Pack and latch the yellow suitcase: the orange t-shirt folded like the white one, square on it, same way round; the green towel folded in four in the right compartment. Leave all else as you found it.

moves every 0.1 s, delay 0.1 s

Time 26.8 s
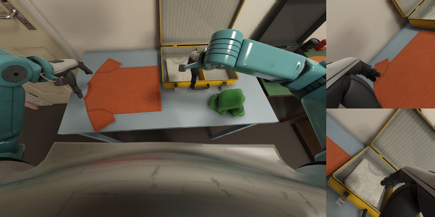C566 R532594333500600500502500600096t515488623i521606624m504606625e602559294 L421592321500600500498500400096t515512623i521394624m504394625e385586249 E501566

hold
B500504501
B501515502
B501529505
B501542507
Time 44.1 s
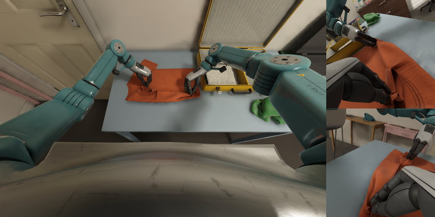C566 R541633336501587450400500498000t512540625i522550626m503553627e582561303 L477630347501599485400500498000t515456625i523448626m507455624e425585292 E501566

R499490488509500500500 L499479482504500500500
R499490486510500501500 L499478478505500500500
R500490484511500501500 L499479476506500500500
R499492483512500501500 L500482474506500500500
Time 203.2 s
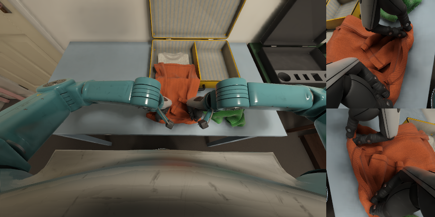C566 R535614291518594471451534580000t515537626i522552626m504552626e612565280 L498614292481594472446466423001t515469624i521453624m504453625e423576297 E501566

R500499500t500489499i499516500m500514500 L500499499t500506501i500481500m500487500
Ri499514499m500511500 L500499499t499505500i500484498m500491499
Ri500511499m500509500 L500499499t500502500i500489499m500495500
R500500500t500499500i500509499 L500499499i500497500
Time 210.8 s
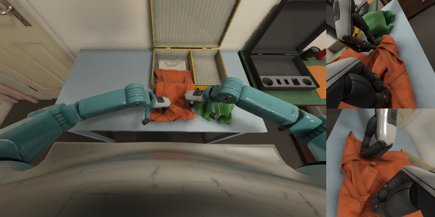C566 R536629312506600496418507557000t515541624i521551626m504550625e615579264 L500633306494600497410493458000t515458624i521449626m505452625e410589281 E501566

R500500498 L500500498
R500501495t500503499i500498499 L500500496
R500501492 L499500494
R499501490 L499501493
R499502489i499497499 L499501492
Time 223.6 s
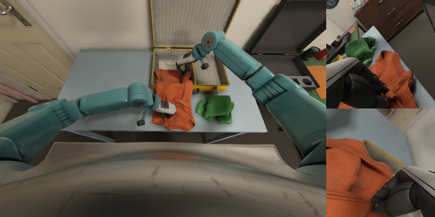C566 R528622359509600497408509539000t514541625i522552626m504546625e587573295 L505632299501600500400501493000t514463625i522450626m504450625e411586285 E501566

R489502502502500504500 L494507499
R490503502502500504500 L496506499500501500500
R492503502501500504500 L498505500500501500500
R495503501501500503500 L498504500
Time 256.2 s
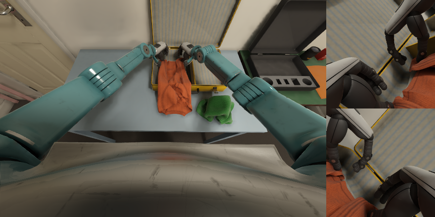C566 R530626398482593532468463587027t515525625i521567626m504567625e576578296 L504625399526591532452540422027t515475625i521433625m504433626e449570304 E501566

R505472485497498497500 L497473484496502503500e460504500
R506473476494495495500 L495473475494503507500e462500499
R508476467492494494500t500501500 L494475467492503509500e465500497
R509479461492495493500e533491491 L493478462492503508500e470501495
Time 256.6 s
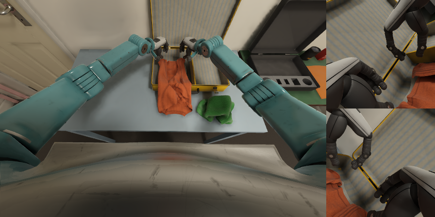C566 R532616392485595528464468588027t515526624i521567626m504567625e583577294 L502616393522594526448534422026t515474624i521433625m504433626e436571304 E501566

R509484458492495493500 L493483460492504507500
R509487457492493494500 L493486458493505507500
R508492455492492495500 L493491457493507507500
R508495455493491496500 L493494456493508506500
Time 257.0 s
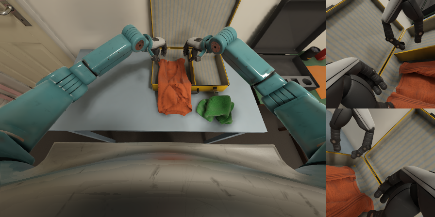C566 R536608375492598517455481587026t516526624i521567626m504567625e596575289 L498609376511598516441520422026t515474624i521433625m504432626e424571302 E501566

R508496455494491496500 L493495455494509504500
R508497455494491497500 L493496455495509504500
R507498454494491497500 L493497455494509504500
R507498454494491497500 L494497454494509504500
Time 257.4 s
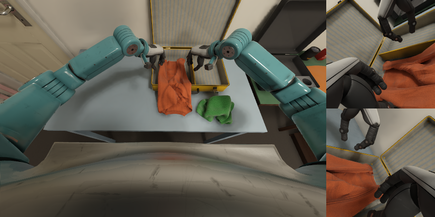C566 R540606356496600508444491582026t516526624i521567626m504567625e606573282 L494607358505600508432509428026t515474624i521433625m504432626e414572298 E501566

R507499455495490497500 L495499454495509503500e482497493
R506501455496488498500 L497501454496510502500
R506506454497487499500 L498505454497511502500
R506510455498486499500 L498510454498512501500
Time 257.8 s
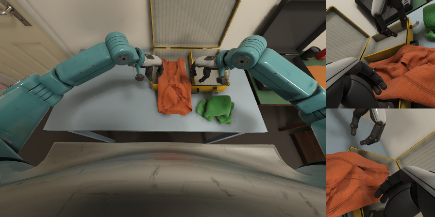C566 R542606337500600502433498574026t516526624i521567626m504567625e615570274 L492606339501600502423502436026t515474624i521433625m504432626e406571295 E501566

R505514459499487500500 L498513459499511500500
R504516465499488500500 L498515465499510500500
R503515473499490500500 L498515473499508500500
R502512481499493500500 L498512481500506500500
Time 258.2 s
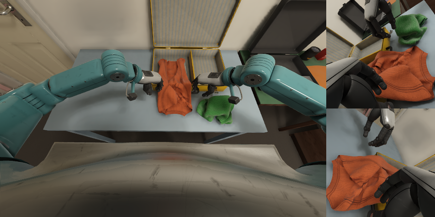C566 R545611319500600501420500560026t516526624i521567626m504567625e623567264 L490611321500600501414500449026t515474624i521433625m504432626e401574289 E501566

R501508488499496500500 L499507489500504500500
R500503495500498500500 L500503495
hold
hold
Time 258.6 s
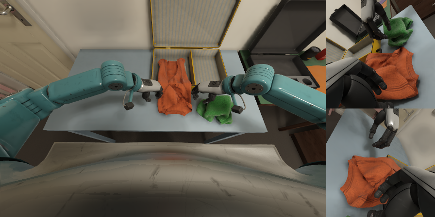C566 R545614314500600501416500554026t516526624i521567626m504567625e625567260 L490614316500600501411500454026t515474624i521433625m504432626e399575286 E501566

hold
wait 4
R499501499500502501500t500498500i500502500m500502500 L501501499500498499500m500501499
R497503498501505501500 L503503497501496499500t501496499i500503499m500502499
R496506497501508501500 L505505495501493499500t500499500i500501500m500501500
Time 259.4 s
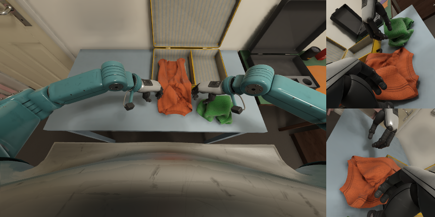C566 R545615313500600501417499556028t515526624i521568626m504568625e625567260 L490615315501600501412501453026t515474624i521433625m504433625e399575286 E501566

R495507496502510501500 L506507494501491499500t500498500i500502500m500501500
R494509495502513502500 L507509493502488498500t500495499i500503499m500502499
R493510495503515502500e496512492 L508510491503487498500t500501500i500499500m500499500
R493510495503515502500 L507511491503486498500
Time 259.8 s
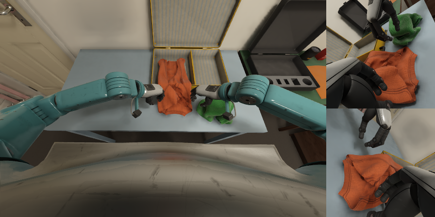C566 R542618312498600503427496569030t515524624i521569626m504569625e624570258 L493618313503600503420504441019t515470623i521436624m504435625e401580283 E501566

R493510495503515502500 L507510492502486497500t500503501m500499501
R494510496502516502500 L507510492502486497500
R495509496503516502500 L506509493503486498500
R495508497503516502500 L505509494503486498500
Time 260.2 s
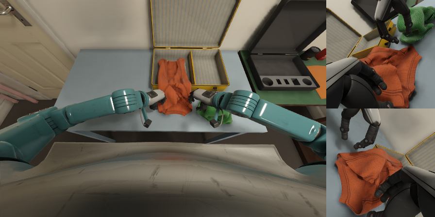C566 R540622310496600508445491583030t515524624i521569626m504569625e621577254 L496622310505600507434509426024t515473624i521434625m504434626e405588278 E501566

R496509497503515502500 L504510496502486498500
R497510498503514502500 L503511497502487498500
R497512499502513501500 L503512498503489498500
R498515500502511501500 L502515499503491499500e506508490
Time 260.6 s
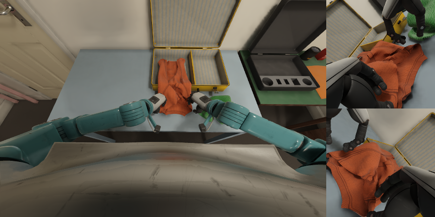C566 R538627310495599513466486593030t515524624i521569626m504569625e614587248 L498627308507599512451514414024t515473624i521434625m504434626e411597270 E501566

R498518500501508500500 L502517499502493499500
R498517500501505500500 L501517500501494499500
R499515500501504500500 L501516500501495499500
R500512499501504500500 L501512500501496500500
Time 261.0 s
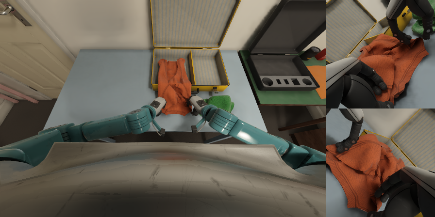C566 R537633310496599515474485595030t515524624i521569626m504569625e611591245 L498633308507599515459516410024t515473624i521434625m504434626e412599267 E501566

R500509499 L501508499501498500500
R499504500500501500500 L500504499501499500500
hold
hold
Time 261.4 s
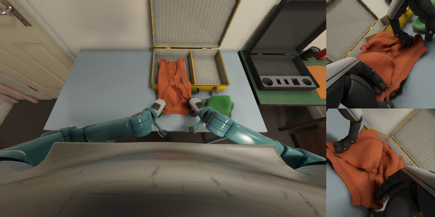C566 R537636310497599515477484596030t515525624i521569626m504569625e609593243 L499636308507598517462518409024t515472624i521434625m504434626e413600265 E501566

hold
R500501500
hold
R501502500
Rt499500500
hold
Rt499499501
hold
Rt499504500i500494500m500496500 L499501501501500500500t500495500i500504500m500506500
R500502501t500506500 L499502502502500499500
Ri500494500m500496501 L499502502503500499500t500495500i500504500m500506499
Rt500505500i500494500m500496500 L500501501t500496500i500504500m500506499
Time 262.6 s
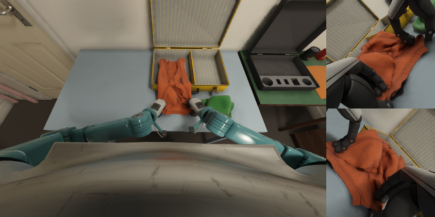C566 R537636310497599515477484596022t515528625i521564626m504566625e609593243 L498636309508598518462520410015t515468624i521437625m504439626e413600264 E501566

Rt500505500i500494500m500495500 Lt500496500i500504500m500505500
Rt500505500i500494500m500494500 Lt500496500i500505500m500505500
Rt500505500i500493500m500495500 Lt500496500i500505500m500505500
Rt500505500i500493500m500495500 Lt500496500i500505500m500505500
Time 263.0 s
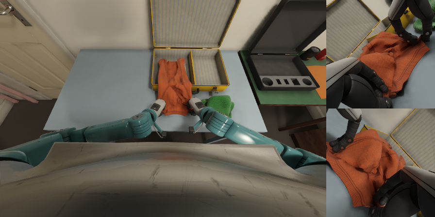C566 R537636310497599515477484596012t515533625i521558626m504561626e609593243 L498636309508598519462521410007t515465624i521441625m504444626e413600264 E501566

Rt500506500i500493499m500494500 Lt500495500i500505500m500506500
Rt500506499i500492498 Lt499495500i500505500m500506499
Rt500506499m500494499 Lt499495500i500506500m500507499
Rt500508499m500493499 Lt499493500i500506499m500505499
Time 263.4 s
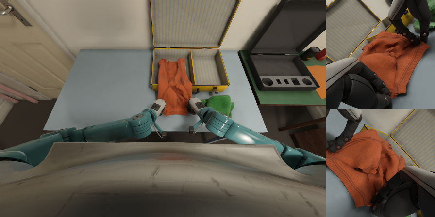C566 R537636310497599515477484596001t516538625i522551626m504555626e609593243 L498636309508598520462521410000t516461625i521447626m504448626e413600264 E501566

Rt499503499i499498499 Li500506498m500502499
Rm500494499 Lt500494498m500504498
Rt500508498i499495499m500498499 Lt500489496i499506498m500507497
Rt501512497i499493498m500497498 Lt501485495i499508497m501508497
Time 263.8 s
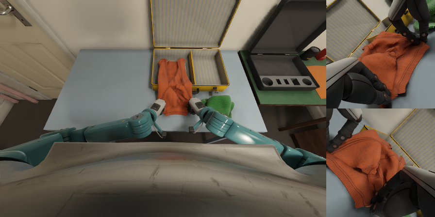C566 R537636310497599516477484596000t515537625i522551626m504551626e609593243 L499635309508598520462521410000t515460626i522451625m504449627e413600264 E501566

Rt501516495i499491497m501496497 Lt501484495i499509497
hold
Li498508497m501508496
hold
Rm500495498
R500500501 L500501500
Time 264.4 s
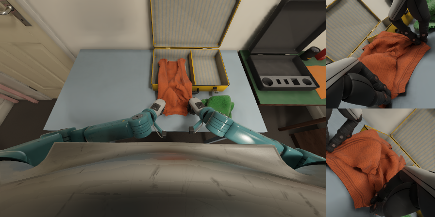C566 R537636310497599516477484596000t515538625i522550626m504552626e609593243 L498635309508598520462521410000t515459626i522453625m504450627e413600264 E501566

R501495502 L500496501
R501490502i498491497 L500491502
R500487503e503496508 L500488503
R500487503500499500500t501515495 L500487504
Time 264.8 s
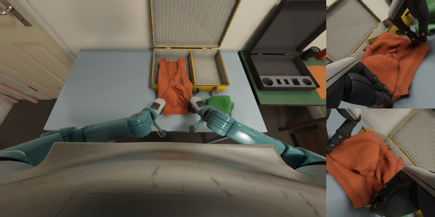C566 R537633310497599515477484596000t515539625i522550626m504551626e609592245 L498633309508598520462521410000t515459626i522453625m504450627e413600265 E501566

R500487504500498500500 L500487505499501500500
R500488505499497500500 L500488506
R499488506499497500500 L500488507498502501500
R499488507499497500500 L500488508
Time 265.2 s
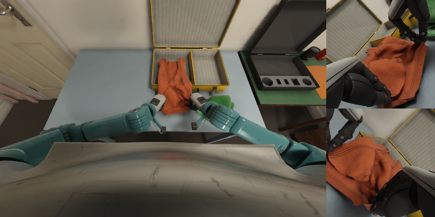C566 R537628312496599515474485595000t515539625i521550626m504551626e610591247 L498628311508598518461520410000t515459626i522453625m504450627e413599267 E501566

R499488507 L499489508499502500500
R499489507499498500500 L499490508499501500500
R499493504 L499493505e500495509
R500498501500499500500
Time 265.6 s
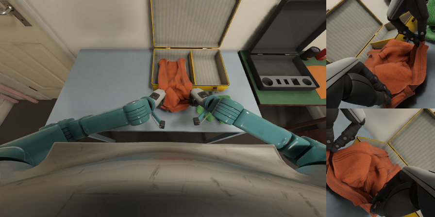C566 R537623315496599513471486595000t515539625i521550626m504551626e611590251 L498624314507598516459518411000t515459626i522453625m504450627e414597271 E501566

hold
R500500500
hold
hold
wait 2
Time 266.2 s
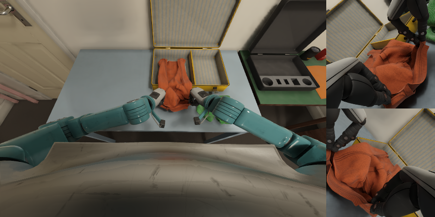C566 R537623315496599514471486595000t515539625i521550626m504551626e611589252 L498623314507598516459518411000t515459626i522453625m504450627e413597273 E501566

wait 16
R500497501 L499498502
R500494502500499500500 L498494503499501500500
R499490504500498500500 L497490506499501501500
R499488507500498500500 L496488508499501501500
R499486510500498500500 L496486511499501500500
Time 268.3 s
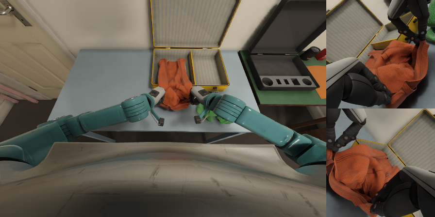C566 R537621316496599514469486594000t515539625i521550626m504551626e611589253 L497621316507599516458517411000t515459626i522453625m504450627e413595274 E501566

R499485512500497500500 L496484514499502500500
R499485514500497500500 L497484516498502501500
R499485515500497500500 L497486517
R499486516 L498486518
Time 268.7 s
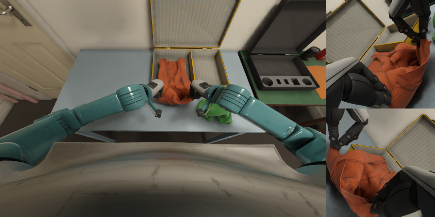C566 R536615320495599513466486593000t515539625i521550626m504551626e611587259 L496615321507599513456515412000t515459626i522453625m504450627e413592279 E501566

R499487517499499499500 L499487518499500500500
R499488518 L500488519499500501500
R500489520499500500500 L500489520499500501500
R500490520499500500500 L500490520
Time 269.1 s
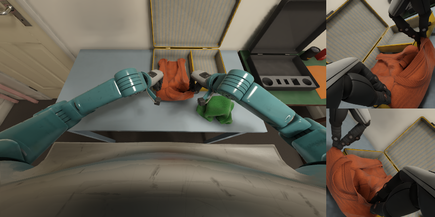C566 R536609327496599512464487592000t515539625i521550626m504551626e609585265 L495609329506599512455513412000t515459626i522453625m504450627e414589284 E501566

R500491521 L500491520499500500500
R500493521499500499500 L500493521
R500495522 L500495522499500500500e503490512
R500497522 L500497522
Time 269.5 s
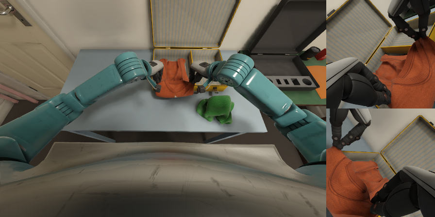C566 R536606337497599510464489593000t515539625i521550626m504551626e605583273 L495606338505599510455511411000t515459626i522453625m504450627e416584290 E501566

R500499522499500500500 L500499522499500500500
R500500522 L500499522499500501500
R500500523 L500500522
R500500523499500500500 L500500522
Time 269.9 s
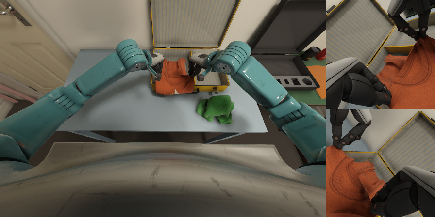C566 R536605345497600509464490593000t515539625i521550626m504551626e603582277 L495605346504600509455510411000t515459626i522453625m504450627e418582293 E501566

R500500522 L500501522499500500500
R500501522 L500501523
R500502522500500499500 L500501522
R500502520 L500501520500500500500
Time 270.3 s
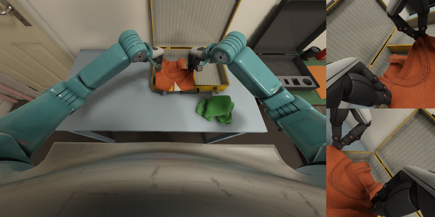C566 R536605356497600508464492593000t515539625i521550626m504551626e598580283 L495605357504600507455508411000t515459626i522453625m504450627e422579296 E501566

R500501517e493493510 L500501517
R500501513499500500500 L500501513
R500500509 L500501509500500500500
R500500505 L500501505
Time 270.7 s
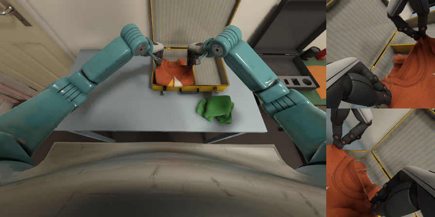C566 R536606362498600507464493593000t515539625i521550626m504551626e596579286 L496606363504600507455508411000t515459626i522453625m504450627e424577298 E501566

R500500502
hold
hold
hold
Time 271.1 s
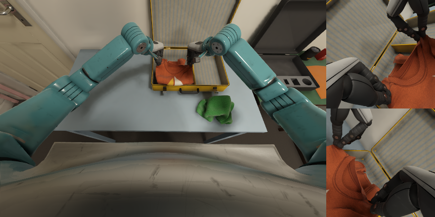C566 R536606363498600507464493593000t515539625i521550626m504551626e595578287 L496606364504600507455508411000t515459626i522453625m504450627e425577299 E501566

L499501500
hold
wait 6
L500500499
hold
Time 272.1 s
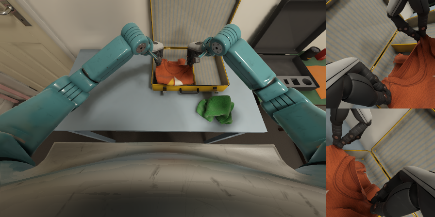C566 R536606363498600507464493593000t515539625i521550626m504551626e595578287 L495606364504600507455508411000t515459626i522453625m504450627e424577298 E501566

hold
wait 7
R500501502 L500501503
R500502505 L500502505
R500503508501500500500 L500503508501500500500
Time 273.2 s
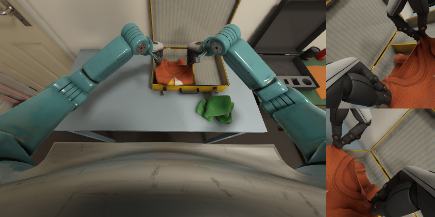C566 R536606364498600507464493593000t515539625i521550626m504551626e595578287 L495606365504600507455508411000t515459626i522453625m504450627e424577298 E501566

R500504510 L499504510
R500505513502500501500 L499505513502500499500
R500505515 L500505514502500499500
R500506515502501501500 L500506515503500499500
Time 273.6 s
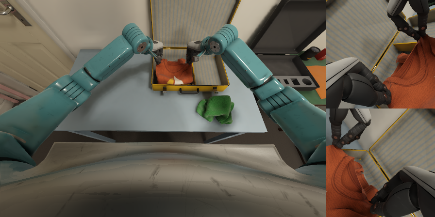C566 R536608369497600509464491593000t515539625i521550626m504551626e593578288 L495608369504600509455510411000t515459626i522453625m504450627e426577299 E501566

R500506515 L500505515503500499500
R500506515502500500500 L500506515502500499500
R500505515 L500505515502500499500
R500506515502500501500 L500506515502500499500
